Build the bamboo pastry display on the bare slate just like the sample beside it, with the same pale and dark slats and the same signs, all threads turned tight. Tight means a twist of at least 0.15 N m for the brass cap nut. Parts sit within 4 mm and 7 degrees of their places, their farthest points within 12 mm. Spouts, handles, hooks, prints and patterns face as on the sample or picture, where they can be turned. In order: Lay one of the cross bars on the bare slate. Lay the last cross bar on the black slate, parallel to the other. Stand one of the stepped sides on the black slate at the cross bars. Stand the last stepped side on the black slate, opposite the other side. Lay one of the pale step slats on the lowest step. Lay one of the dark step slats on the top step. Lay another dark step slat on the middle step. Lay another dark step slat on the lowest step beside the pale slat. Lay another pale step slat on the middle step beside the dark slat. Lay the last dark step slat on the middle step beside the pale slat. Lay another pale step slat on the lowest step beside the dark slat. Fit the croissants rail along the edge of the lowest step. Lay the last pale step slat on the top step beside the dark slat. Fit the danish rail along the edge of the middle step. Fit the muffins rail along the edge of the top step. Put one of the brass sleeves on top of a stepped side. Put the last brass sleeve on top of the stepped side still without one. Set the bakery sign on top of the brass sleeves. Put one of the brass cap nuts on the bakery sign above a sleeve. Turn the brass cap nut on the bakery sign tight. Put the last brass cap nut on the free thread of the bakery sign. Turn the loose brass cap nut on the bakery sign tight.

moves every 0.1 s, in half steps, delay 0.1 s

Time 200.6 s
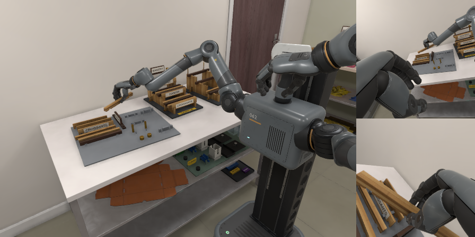C529 R412628549468594509414467540012t516533623i525561624m506561624r486561621e534567550 L558555392495592540583526451030t517476623i526430625m506430624r485430621e624593343

R498500498
hold
B503500498
B512500489
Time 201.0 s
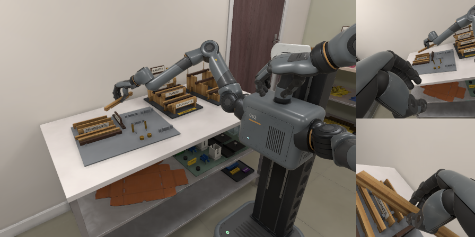C529 R412628549468594509414467539012t516533623i525561624m506561624r486561621e535567550 L558555391496592540583526451030t517476623i526430625m506430624r485430621e624593343

B526499476
R494504499 B540499463
L487504495 B551498455
B558497450
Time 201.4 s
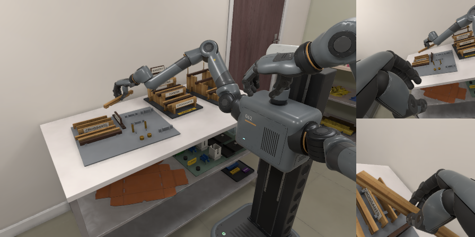C529 R410627555468594511417467544012t516533623i525561624m506561624r486561621e532567549 L546555390497592540580526446030t517476623i526430625m506430624r485430621e608593336

R500502502 B560497447
L499500504500502500500 B558497450
B552498456
R500498500 B542498464
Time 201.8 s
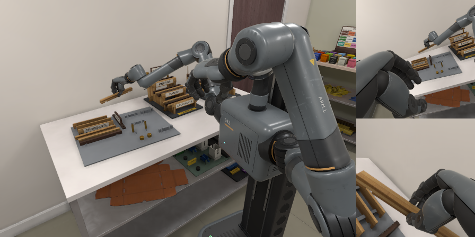C529 R403628572471594516424467557012t516533623i525561624m506561624r486561621e523566547 L511555387504591540570526434030t517476623i526430625m506430624r485430621e566593325

B530499475
L510496500 B515499488
R506494499 B505500495
R507494497 B501500489
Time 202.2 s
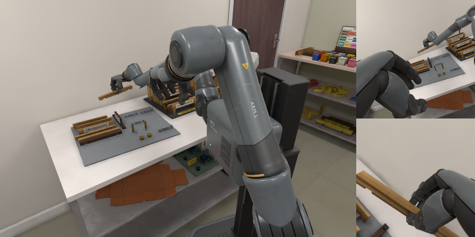C529 R399629581473594518429468563012t516533623i525561624m506561624r486561621e518567546 L492555387508591540564525428030t517476623i526430625m506430624r485430621e542593321

B503500476
R500502502 B505499461
R497504505 B507499451
B509499443
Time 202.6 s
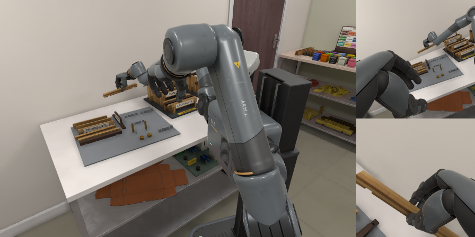C529 R408628590473594520433467567012t516533623i525561624m506561624r486561621e523567548 L489555391510591539560526424030t517476623i526430625m506430624r485430621e534593322

R504498503 L502500502 B510499437
B511499430
R502500500 B511499426
B512499423
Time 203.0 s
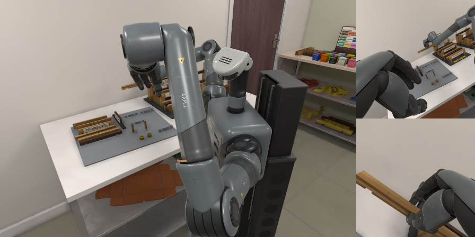C529 R433628616477594524447467578012t516533623i525561624m506561624r486561621e539566553 L476555406517591537544526414030t517476623i526430625m506430624r485430621e506593330

B512499422
L502498500 B512499423
B511499425
B511499430
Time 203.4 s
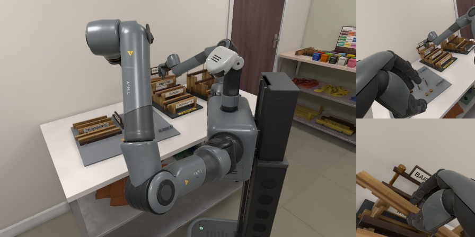C529 R471628641484594529467467588012t516533623i525561624m506561624r486561621e559566555 L463555427525591531523526406030t517476623i526430625m506430624r485430621e475593345

B510499437
B508499444
R498498500 B507499454
L503500496 B505499464
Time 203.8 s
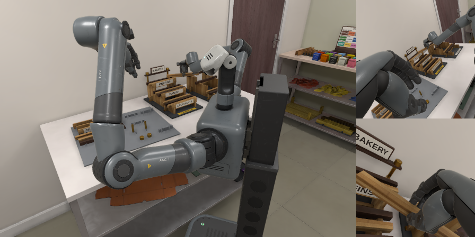C529 R507628655490594531485467593012t516533623i525561624m506561624r486561621e576566553 L456555446531591526504526403030t517476623i526430625m506430624r485430621e452593364

R498498498 B504499475
B502499486
R496498497 L499500496
hold
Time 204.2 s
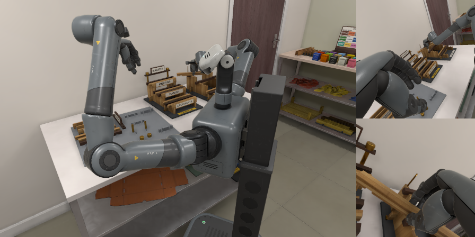C529 R521628658492594532492467594012t516533623i525561624m506561624r486561621e583566551 L455555454533592523497526403030t517476623i526430625m506430624r485430621e444593373

hold
hold
hold
R517506516500490500500 B500500500
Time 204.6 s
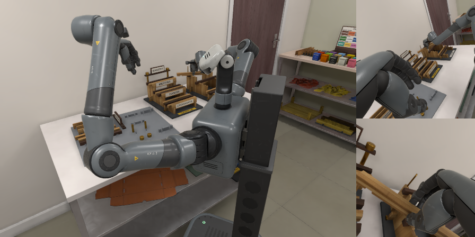C529 R521628658492594532492467594012t516533623i525561624m506561624r486561621e583567552 L455555454533591523497526403030t517476623i526430625m506430624r485430621e444593373

R540514533502478500500
R567524552504464501500
R588534569504452501500
R597540577505446503500
